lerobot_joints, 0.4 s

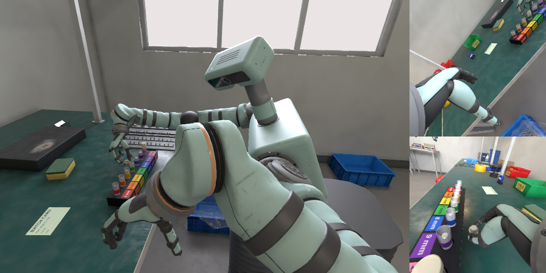R joints 97 26 -32 45 133 -111 14, 654 -5 29, -54 20 -82, 37 93 -2, 7, tips 13 26 104, 14 54 105, 5 37 55. L joints -44 74 108 128 139 -103 53, 355 434 193, 0 0 -100, -100 0 0, 81, tips 13 10 103, 18 -89 104, 3 -90 105. Torso joints 48. Base. Camera 224 648 494, 17 -88 -44, -98 -19 1
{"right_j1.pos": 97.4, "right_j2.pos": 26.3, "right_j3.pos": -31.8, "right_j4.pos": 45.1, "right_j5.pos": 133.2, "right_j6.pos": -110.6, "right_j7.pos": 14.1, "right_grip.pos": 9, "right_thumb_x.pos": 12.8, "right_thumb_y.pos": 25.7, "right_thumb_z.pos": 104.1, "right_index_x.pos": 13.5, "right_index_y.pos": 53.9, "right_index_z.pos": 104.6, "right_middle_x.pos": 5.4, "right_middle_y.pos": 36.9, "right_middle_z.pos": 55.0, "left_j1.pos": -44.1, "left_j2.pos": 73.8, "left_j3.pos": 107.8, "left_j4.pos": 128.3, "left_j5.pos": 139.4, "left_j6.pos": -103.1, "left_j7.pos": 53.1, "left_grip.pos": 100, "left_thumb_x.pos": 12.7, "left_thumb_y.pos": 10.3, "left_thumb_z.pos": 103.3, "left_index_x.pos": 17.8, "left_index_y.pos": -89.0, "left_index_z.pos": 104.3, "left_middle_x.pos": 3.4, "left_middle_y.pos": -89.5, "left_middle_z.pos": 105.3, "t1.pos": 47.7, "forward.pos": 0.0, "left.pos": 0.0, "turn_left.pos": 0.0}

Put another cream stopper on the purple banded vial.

{"right_j1.pos": 101.3, "right_j2.pos": 31.9, "right_j3.pos": -40.3, "right_j4.pos": 59.1, "right_j5.pos": 113.2, "right_j6.pos": -102.6, "right_j7.pos": 27.4, "right_grip.pos": 0, "right_thumb_x.pos": 13.9, "right_thumb_y.pos": 38.3, "right_thumb_z.pos": 100.3, "right_index_x.pos": 15.0, "right_index_y.pos": 42.3, "right_index_z.pos": 100.8, "right_middle_x.pos": 5.4, "right_middle_y.pos": 36.9, "right_middle_z.pos": 53.2, "left_j1.pos": -44.1, "left_j2.pos": 73.8, "left_j3.pos": 107.7, "left_j4.pos": 128.3, "left_j5.pos": 139.3, "left_j6.pos": -103.0, "left_j7.pos": 53.0, "left_grip.pos": 100, "left_thumb_x.pos": 12.7, "left_thumb_y.pos": 10.3, "left_thumb_z.pos": 103.3, "left_index_x.pos": 17.8, "left_index_y.pos": -89.0, "left_index_z.pos": 104.3, "left_middle_x.pos": 3.4, "left_middle_y.pos": -89.5, "left_middle_z.pos": 105.2, "t1.pos": 47.7, "forward.pos": 0.0, "left.pos": 0.0, "turn_left.pos": 0.0}
